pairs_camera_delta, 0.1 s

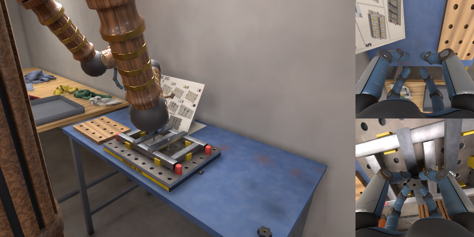R -115 47 1130, -1 92 39, -16 39 -91, 36, tips 0 -27 179, 27 0 180, 0 28 180, -28 0 180. L -312 -196 1455, -1 92 39, 5 39 -92, 42, tips 0 31 179, 31 0 179, 0 -30 179, -31 0 179. Base. Camera 1454, 1 -92 -39

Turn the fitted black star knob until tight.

R: position x=+0 y=+1 z=+0 rotation rx=-0.1 ry=+3.6 rz=+1.6 grip=-17 thumb thumb_x=+0 thumb_y=+11 thumb_z=-5 index index_x=-14 index_y=+0 index_z=-8 middle middle_x=+0 middle_y=-17 middle_z=-8 ring ring_x=+17 ring_y=+0 ring_z=-8 | L: position x=+0 y=+0 z=+0 rotation rx=+0.1 ry=+0.0 rz=+0.1 grip=+1 thumb thumb_x=+0 thumb_y=+0 thumb_z=+0 index index_x=+0 index_y=+0 index_z=+0 middle middle_x=+0 middle_y=+0 middle_z=+0 ring ring_x=+0 ring_y=+0 ring_z=+0 | base forward=+0 left=+0 turn_left=+0.0
